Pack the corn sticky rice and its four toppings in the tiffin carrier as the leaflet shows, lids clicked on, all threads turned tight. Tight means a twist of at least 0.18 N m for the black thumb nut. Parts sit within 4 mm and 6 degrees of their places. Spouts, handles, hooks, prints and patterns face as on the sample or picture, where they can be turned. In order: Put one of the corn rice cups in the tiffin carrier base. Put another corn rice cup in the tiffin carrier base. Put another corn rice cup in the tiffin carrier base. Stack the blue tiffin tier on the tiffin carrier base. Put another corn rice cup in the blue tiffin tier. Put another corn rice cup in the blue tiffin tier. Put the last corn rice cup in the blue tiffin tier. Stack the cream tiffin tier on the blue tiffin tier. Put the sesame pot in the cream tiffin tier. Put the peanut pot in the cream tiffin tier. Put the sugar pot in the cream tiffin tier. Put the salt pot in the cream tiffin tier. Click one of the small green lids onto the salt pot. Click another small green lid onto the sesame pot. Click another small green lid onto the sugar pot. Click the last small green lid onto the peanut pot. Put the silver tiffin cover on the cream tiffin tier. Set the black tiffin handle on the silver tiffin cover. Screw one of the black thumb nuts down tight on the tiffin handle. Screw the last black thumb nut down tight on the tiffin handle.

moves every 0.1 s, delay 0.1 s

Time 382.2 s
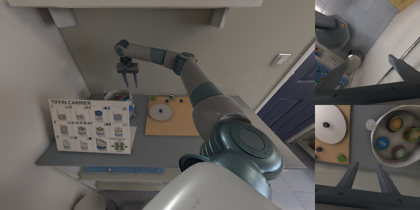C542 R456604419500598520400500502054e537550381 L375571157500600500429500430128e426521091 E455541

R569512521500501500500
R568516520
R568519520e552507491
R567523520e549506489
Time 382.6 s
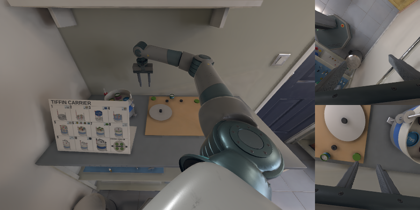C542 R479607426500598520400500502054e556552379 L375571157500600500429500430128e426521092 E455541

R566525520500501500500
R564528519
R563529518500501500500
R563531518
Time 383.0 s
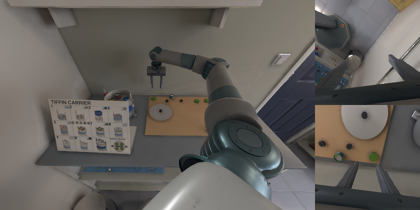C542 R500616433500598519400499503054e573555375 L375571158500600500429500430128e425521092 E455541

R562531518500501499500
R559530517
R553527516
R542521512
